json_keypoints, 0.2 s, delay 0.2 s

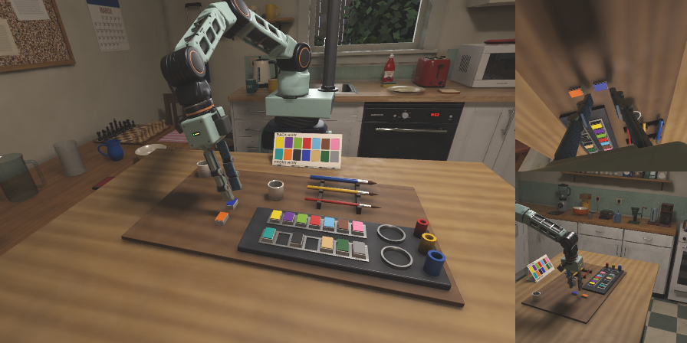R 674 -18 69, 0 28 -96, -100 -3 -1, 41. Base. Camera 1168 230 383, -84 -30 -45, -32 95 -4
{"arm": {"points": [674.2, -51.2, 184.0, 704.5, -16.9, 68.9, 643.5, -18.7, 68.5]}, "base": [0.0, 0.0, 0.000]}

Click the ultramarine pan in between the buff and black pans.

{"arm": {"points": [673.7, -55.9, 180.7, 702.6, -22.0, 65.2, 641.7, -23.7, 65.5]}, "base": [0.0, 0.2, 0.000]}
